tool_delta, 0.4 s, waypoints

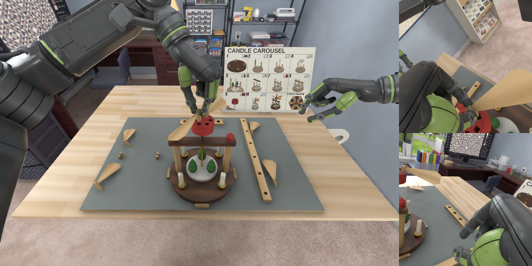R 283 261 364, -55 84 -2, -59 -37 72, 4, tips 15 34 124, 15 61 126, 6 44 74, -10 40 66, -21 39 59. L -2 215 318, -1 99 -11, -89 4 45, 0, tips 15 -37 124, 16 -56 125, 7 -44 65, -10 -43 57, -22 -42 52. Base. Head 0 42. Camera 500, 0 67 74, 100 0 0

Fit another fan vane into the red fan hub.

R500500500500500500501t500500500i500500500m500500500r500500500l500501500 L495500506501509500501t501494498i501506498m500500499r500500500l500500500 B500500500
